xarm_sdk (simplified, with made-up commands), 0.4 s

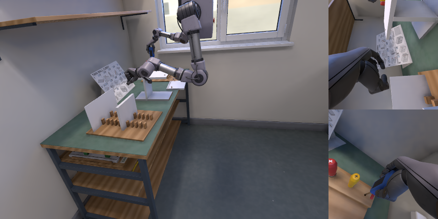R 564 -596 1058, 1 0 -100, 100 -2 1, 36, tips 15 19 125, 22 69 126, 5 69 126, -13 68 122, -31 63 109. L 479 245 1026, 80 20 -57, -38 90 -21, 6, tips 16 -31 108, 22 -62 110, 5 -43 74, -11 -40 66, -27 -38 59. Base. Camera -104 1318 1417, 26 -84 -47, -96 -24 -11
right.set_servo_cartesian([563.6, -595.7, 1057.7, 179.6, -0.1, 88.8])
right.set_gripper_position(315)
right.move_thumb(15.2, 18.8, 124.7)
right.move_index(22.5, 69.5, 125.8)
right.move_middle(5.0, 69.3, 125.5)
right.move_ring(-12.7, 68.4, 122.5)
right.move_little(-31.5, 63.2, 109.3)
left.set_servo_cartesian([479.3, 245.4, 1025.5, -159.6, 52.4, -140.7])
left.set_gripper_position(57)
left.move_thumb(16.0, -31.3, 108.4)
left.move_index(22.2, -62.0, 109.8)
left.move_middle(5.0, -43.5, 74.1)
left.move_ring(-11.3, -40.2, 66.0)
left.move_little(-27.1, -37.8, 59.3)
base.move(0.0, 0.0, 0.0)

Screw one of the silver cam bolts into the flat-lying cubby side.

right.set_servo_cartesian([563.6, -595.7, 1075.3, 179.5, -0.1, 88.8])
right.set_gripper_position(186)
right.move_thumb(19.2, 60.8, 109.4)
right.move_index(20.5, 45.8, 117.6)
right.move_middle(5.0, 56.8, 121.3)
right.move_ring(-12.6, 61.2, 120.5)
right.move_little(-31.9, 63.5, 109.3)
left.set_servo_cartesian([479.5, 245.3, 1025.6, -159.6, 52.4, -140.7])
left.set_gripper_position(60)
left.move_thumb(16.1, -30.8, 108.4)
left.move_index(22.3, -62.1, 110.2)
left.move_middle(5.0, -43.5, 74.2)
left.move_ring(-11.4, -40.1, 65.7)
left.move_little(-27.1, -37.7, 59.4)
base.move(-0.1, 0.1, 0.0)
